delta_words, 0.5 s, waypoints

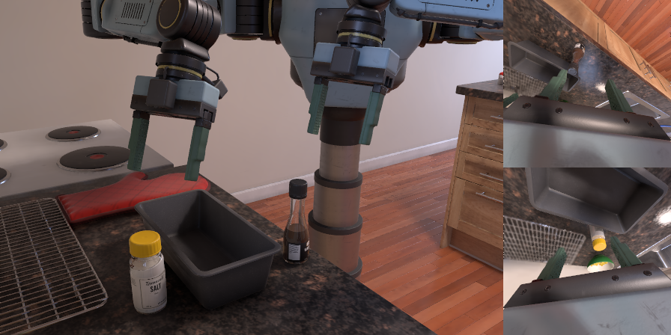R -123 213 580, -17 91 -37, 92 1 -39, 83. L 129 175 629, -20 95 -23, 81 2 -59, 72. Camera 378, 0 35 94, 100 0 0

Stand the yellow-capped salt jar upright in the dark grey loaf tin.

R right 2 down 29 near 66 tipnear 8 cw 3 tipleft 3 L left 45 down 38 near 6 tipnear 6 cw 9 tipleft 3
